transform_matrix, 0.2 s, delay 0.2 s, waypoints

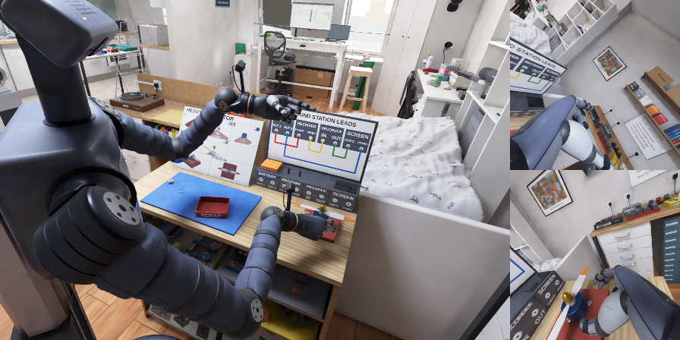R 684 -12 82, 67 52 -53, 61 -79 0, 67, tips 15 6 124, 23 88 126, 6 88 125, -10 40 66, -21 39 60. L 580 39 466, 26 -97 -3, -96 -26 7, 72, tips 15 12 123, 16 -105 124, 6 -44 75, -10 -40 66, -22 -39 60. Camera 132 -578 712, 40 77 -51, 90 -43 5
right matrix: 0.420 0.607 0.674 0.684 0.318 -0.794 0.517 -0.012 0.850 -0.003 -0.527 0.082; gripper: 0.067; thumb: 0.015 0.006 0.124; index: 0.023 0.088 0.126; middle: 0.006 0.088 0.125; ring: -0.010 0.040 0.066; little: -0.021 0.039 0.060
left matrix: 0.078 -0.963 0.258 0.580 -0.005 -0.259 -0.966 0.039 0.997 0.074 -0.025 0.466; gripper: 0.072; thumb: 0.015 0.012 0.123; index: 0.016 -0.105 0.124; middle: 0.006 -0.044 0.075; ring: -0.010 -0.040 0.066; little: -0.022 -0.039 0.060

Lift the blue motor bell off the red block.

right matrix: 0.421 0.607 0.674 0.698 0.318 -0.795 0.517 0.001 0.850 -0.003 -0.527 0.065; index: 0.024 0.088 0.125; ring: -0.010 0.041 0.066
left index: 0.016 -0.106 0.124; little: -0.021 -0.039 0.061
